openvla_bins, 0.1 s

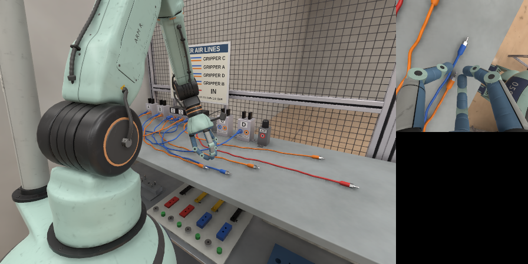R 42 83 662, 34 94 3, -60 24 -76, 15, tips 0 -26 147, 9 5 147, -8 5 146. Base. Camera 366, -2 -94 -34

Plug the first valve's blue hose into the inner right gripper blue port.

132 136 127 131 127 132 27 128 128 128 128 128 128 128 128 128 128 128 128
